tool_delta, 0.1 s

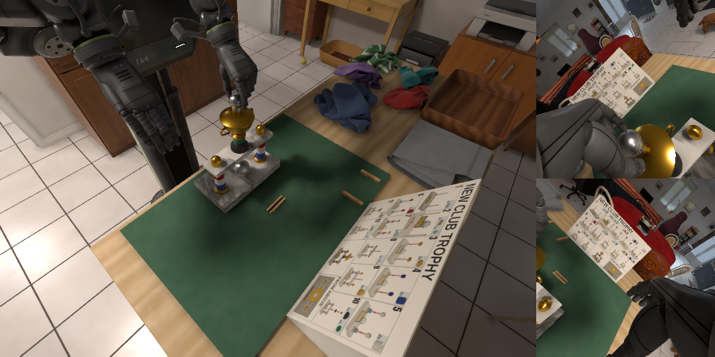R -195 303 342, -7 100 4, 77 7 -63, 81, tips 13 -13 102, 18 92 103, 3 92 104, -11 92 101, -23 89 85. L -62 343 489, -2 100 1, -66 -2 75, 26, tips 13 -12 104, 12 -66 106, 6 -36 62, -8 -33 56, -18 -33 50. Base. Camera 657, 2 79 61, 100 -3 0

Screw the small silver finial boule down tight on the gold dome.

R499500500500500500500t500499499i500500500m500500500r500500500l500500499 L502501499502500441501t500500500i500500500m500500500r500500500l500500500 B500500500
